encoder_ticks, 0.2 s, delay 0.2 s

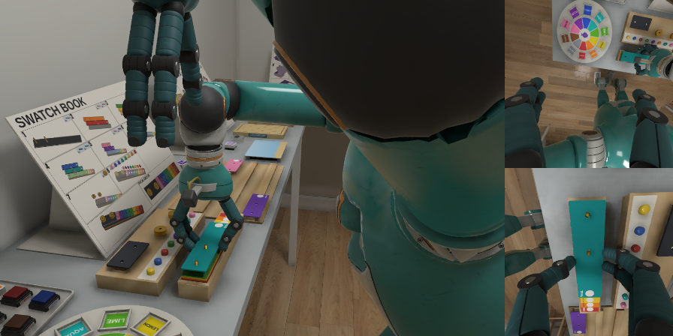R joints 117 36 -65 110 94 -99 104, 400 28 60, 0 -1 -100, 100 -8 1, 36, tips 0 -27 145, 12 27 146, -12 26 146. L joints 169 86 -91 103 -47 115 -30, 375 250 346, 0 0 -100, 0 -100 0, 126, tips 0 75 145, 12 -74 147, -12 -74 147. Torso joints 339. Base. Camera 265 622 431, 9 -93 -36, -100 -10 0
3382,2462,1303,3300,3116,925,3233,36,0,-27,145,12,27,146,-12,26,146,3974,3021,1011,3220,1512,3362,1706,126,0,75,145,12,-74,147,-12,-74,147,339,0,0,2048

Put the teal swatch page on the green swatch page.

3377,2462,1300,3301,3110,928,3232,22,0,-11,140,12,14,143,-12,12,142,3974,3021,1011,3220,1512,3362,1706,126,0,75,145,12,-74,147,-12,-74,147,339,0,0,2048
